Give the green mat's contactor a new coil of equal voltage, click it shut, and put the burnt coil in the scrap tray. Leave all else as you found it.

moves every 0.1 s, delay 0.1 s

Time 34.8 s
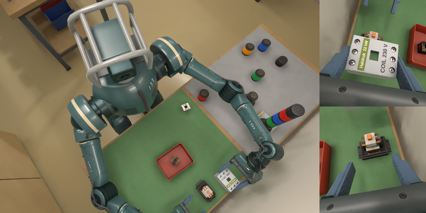C571 R537728220555570545563500422066e443712229 L561718239445570454436500577076e574705332

L464511472e483504479
L475519479
L488527490
L496531497
L500529500
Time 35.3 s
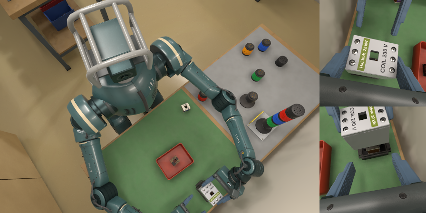C571 R537728220555570545563500422066e443712229 L550727229445570454436500577076e568710326

L500523500
L501513500
hold
hold
hold
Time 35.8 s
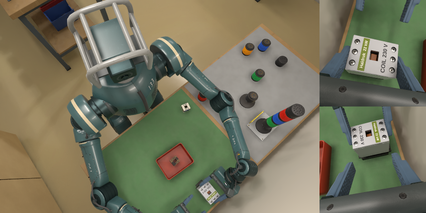C571 R537728220555570545563500422066e443712229 L550735229445570454436500577076e568713327

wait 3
L500499501
hold
L499499500
hold
hold
L500501500
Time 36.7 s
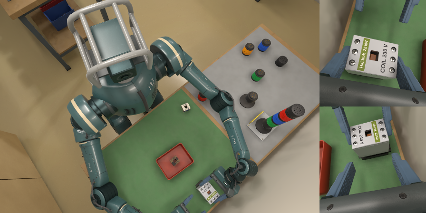C571 R537728220555570545563500422066e443712229 L549735229445570454436500577076e568713327

L500503500
L500507500
L500509500
L499507500
hold
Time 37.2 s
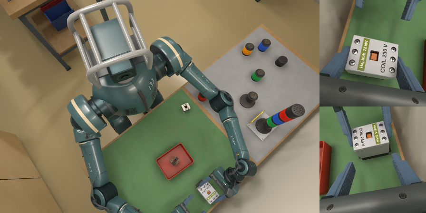C571 R537728220555570545563500422066e443712229 L549738229445570454436500577076e568714327

hold
L500505501
L500509500
L500513500
L500516500
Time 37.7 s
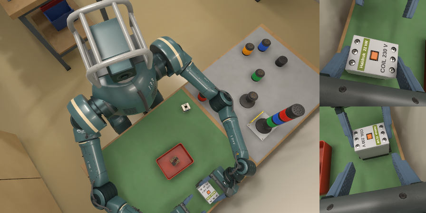C571 R537728220555570545563500422066e443712229 L549738229445569453436501577076e568715327

L500517500
L499515500
L499509500
L499502500
L499496500
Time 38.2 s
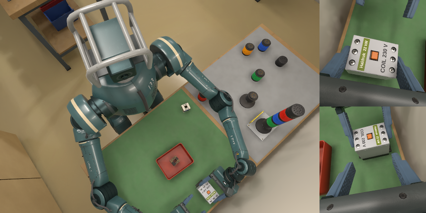C571 R537728220555570545563500422066e443712229 L550738229444569453436500577076e568715327

L499490500
L499489500
L500491500
hold
hold
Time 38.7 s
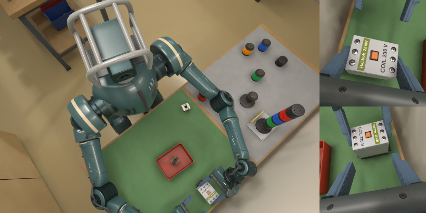C571 R537728220555570545563500422066e443712229 L549736229445570455436500577076e568713327

hold
L500502500
L500507500
L500507501
L500502501500500500514
hold
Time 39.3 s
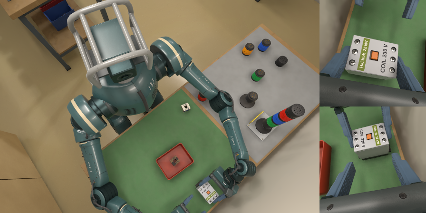C571 R537728220555570545563500422066e443712229 L549738229445570454436500577076e568714327

hold
hold
L501500501
L505493505
L512485509
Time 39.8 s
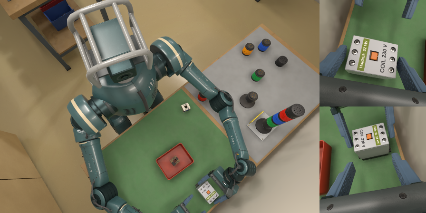C571 R537728220555570545563500422066e443712229 L550737230445570454436500577090e568714328

L519478515
L523473519
L526470521
L526472521
L521478517
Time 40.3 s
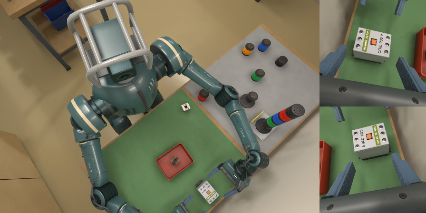C571 R537728220555570545563500422066e443712229 L562723240445570454436500577090e575708334

L515485512
L507492506
hold
L500500500
hold
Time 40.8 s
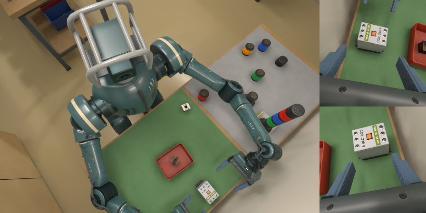C571 R537728220555570545563500422066e443712229 L566719243445570454436500577090e576706336

hold
hold
hold
L500501499
hold
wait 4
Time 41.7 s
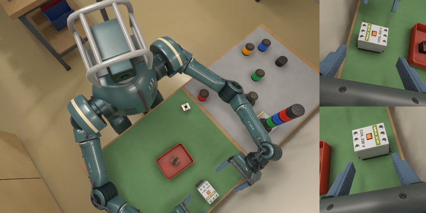C571 R537728220555570545563500422066e443712229 L566719243445570454436500577090e576706336

hold
hold
hold
hold
hold
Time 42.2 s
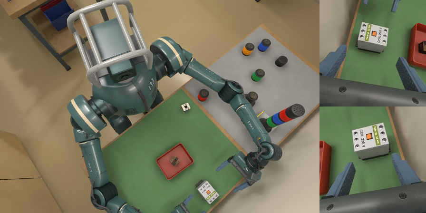C571 R537728220555570545563500422066e443712229 L566719243445570454436500577090e576706336

done
